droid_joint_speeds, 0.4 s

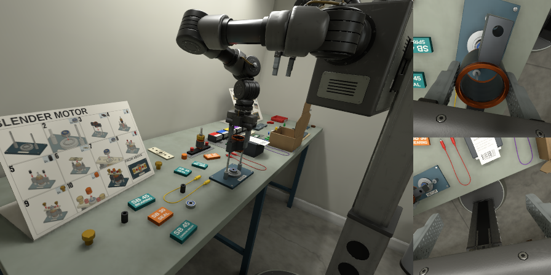R joints 142 12 -118 128 -46 31 -154, 376 -93 429, 0 0 -100, 0 -100 0, 110. L joints 89 24 -117 132 -69 -19 116, 351 183 152, 0 0 -100, -98 -19 0, 58. Torso joints 914. Base. Camera -152 878 447, 66 -68 -32, -68 -72 11

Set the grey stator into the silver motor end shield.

[0.00, -0.01, 0.00, 0.00, 0.00, 0.00, 0.00, 0.00, -0.04, 0.01, -0.01, -0.04, 0.01, -0.04, -0.05, 0.57, 0.000, 0.000, 0.000, 0.000]
